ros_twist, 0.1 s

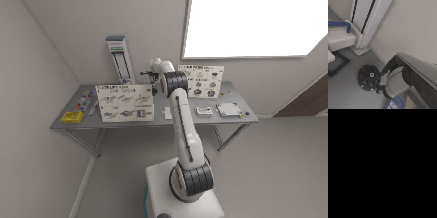R 875 -34 118, -2 -1 -100, 100 -3 -2, 20, tips 21 37 177, 22 96 179, 9 61 105, -14 57 93, -30 55 85. Base. Camera 17 132 767, 62 -20 -76, -31 -95 0

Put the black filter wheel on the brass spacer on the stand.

twist: {linear: {x: 0.126, y: 0.044, z: -0.124}, angular: {x: 0.01, y: 0.01, z: 0.53}}
gripper: {position: 0.019}
thumb: {thumb_x: 0.000, thumb_y: 0.000, thumb_z: 0.000}
index: {index_x: 0.000, index_y: 0.000, index_z: 0.000}
middle: {middle_x: 0.000, middle_y: 0.000, middle_z: 0.000}
ring: {ring_x: 0.000, ring_y: 0.000, ring_z: 0.000}
little: {little_x: 0.000, little_y: 0.000, little_z: 0.000}
cmd_vel: {linear: {x: 0.000, y: 0.000}, angular: {z: 0.00}}
